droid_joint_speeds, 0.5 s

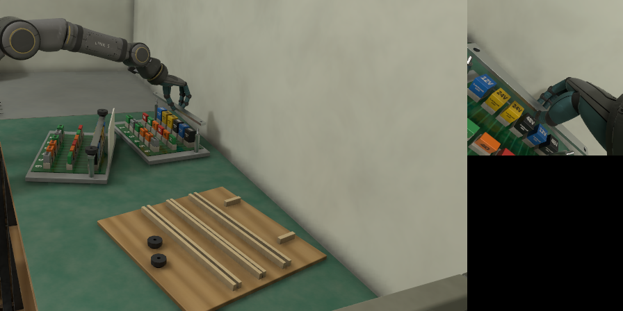R joints -15 60 -4 47 -10 25 17, 739 151 112, 22 2 -97, 97 8 22, 12, tips 13 25 105, 20 49 105, 5 50 105. Torso joints 502. Base. Camera 179 -1190 590, 46 80 -39, 88 -45 11

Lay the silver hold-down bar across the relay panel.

[-0.03, 0.22, -0.02, -0.37, 0.01, 0.30, 0.05, 1.00, 0.000, 0.000, 0.000, 0.000, 0.000, 0.000, 0.000, 0.000, 0.000, 0.000, 0.000, 0.000, 0.000]
